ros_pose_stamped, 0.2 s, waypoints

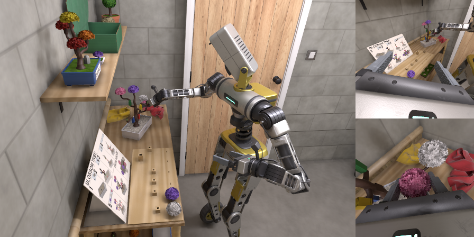R 349 -644 174, 46 -67 -59, -83 -56 -2, 69. L 327 274 384, 35 -92 -19, -91 -28 -31, 110. Base. Camera 861 902 1034, -39 -77 -51, -90 43 3
right_pose: {position: {x: 0.3495, y: -0.6441, z: 0.1741}, orientation: {x: 0.783, y: -0.424, z: 0.406, w: 0.205}}
right_gripper: {position: 0.0686}
left_pose: {position: {x: 0.3268, y: 0.2741, z: 0.3842}, orientation: {x: 0.557, y: -0.533, z: 0.575, w: 0.272}}
left_gripper: {position: 0.1100}
base: {forward: 0.0000, left: 0.0000, turn_left: 0.000}

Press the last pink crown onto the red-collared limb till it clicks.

right_pose: {position: {x: 0.3457, y: -0.6457, z: 0.1654}, orientation: {x: 0.783, y: -0.423, z: 0.406, w: 0.205}}
right_gripper: {position: 0.0586}
left_pose: {position: {x: 0.3274, y: 0.2736, z: 0.3842}, orientation: {x: 0.557, y: -0.534, z: 0.575, w: 0.272}}
base: {forward: -0.0001, left: 0.0000, turn_left: 0.000}
